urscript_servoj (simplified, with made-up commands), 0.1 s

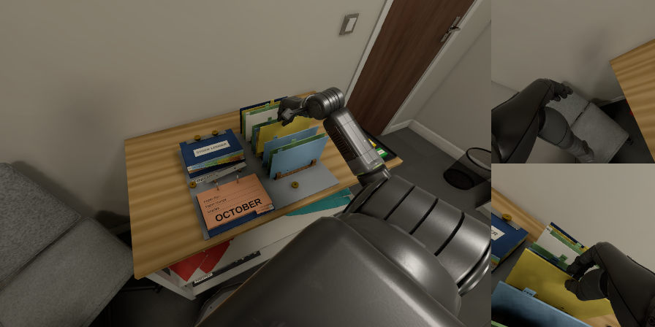R joints -5 46 27 109 41 -67 10, 432 -525 195, 24 -6 -97, 94 -24 24, 0, tips 15 41 124, 24 53 126, 6 54 125, -9 40 59, -21 40 53. L joints 86 34 -50 97 58 -106 47, 525 172 441, 0 0 -100, -100 0 0, 96, tips 15 12 123, 21 -106 124, 4 -106 125, -13 -107 122, -28 -104 102. Torso joints 375. Base. Head -38 50. Camera 53 -49 663, 50 -40 -77, -62 -79 0
right: servoj([-0.0827, 0.8011, 0.4677, 1.8942, 0.7166, -1.1617, 0.1720])
right: rq_move(255)
right: set_thumb([0.015, 0.041, 0.124])
right: set_index([0.024, 0.053, 0.126])
right: set_middle([0.006, 0.054, 0.125])
right: set_ring([-0.009, 0.040, 0.059])
right: set_little([-0.021, 0.040, 0.053])
left: servoj([1.5067, 0.5861, -0.8751, 1.6938, 1.0056, -1.8467, 0.8193])
left: rq_move(0)
left: set_thumb([0.015, 0.012, 0.123])
left: set_index([0.021, -0.106, 0.124])
left: set_middle([0.004, -0.106, 0.125])
left: set_ring([-0.013, -0.107, 0.122])
left: set_little([-0.028, -0.104, 0.102])
set_torso([0.375])
set_base([0.000, 0.000, 0.0000])
set_head([-0.6642, 0.8732])

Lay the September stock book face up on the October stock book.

right: servoj([-0.0237, 0.8819, 0.4909, 1.9343, 0.7746, -1.2755, 0.2164])
right: set_thumb([0.017, 0.060, 0.117])
right: set_index([0.022, 0.043, 0.122])
right: set_middle([0.005, 0.045, 0.120])
right: set_ring([-0.010, 0.041, 0.058])
right: set_little([-0.021, 0.041, 0.052])
